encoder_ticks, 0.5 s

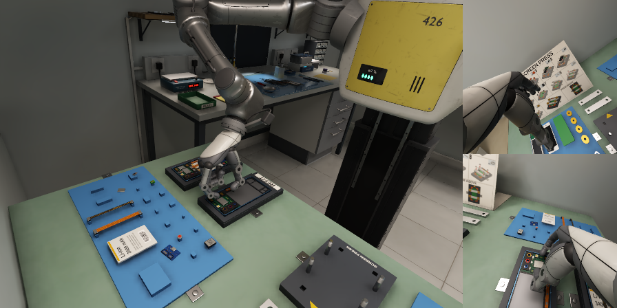R joints 74 60 -94 122 -146 54 -63, 522 -134 842, -2 36 -93, 98 -15 -8, 18, tips 16 27 122, 17 75 124, 6 47 80, -11 43 71. L joints 53 77 -36 132 64 -85 64, 590 306 1112, 0 0 -100, -100 0 0, 104, tips 9 10 133, 25 -112 135, 7 -113 135, -11 -113 131. Torso joints 721. Base. Camera 849 219 1229, -60 -63 -50, -75 65 7
2892,2736,977,3439,385,2665,1336,18,16,27,122,17,75,124,6,47,80,-11,43,71,2655,2925,1637,3545,2781,1077,2775,104,9,10,133,25,-112,135,7,-113,135,-11,-113,131,721,0,0,2048

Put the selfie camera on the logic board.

2870,2791,999,3393,408,2823,1458,4,17,36,122,18,66,123,6,47,80,-11,43,71,2652,2924,1635,3546,2778,1079,2775,104,9,10,133,25,-112,135,7,-113,135,-11,-113,131,722,0,0,2048
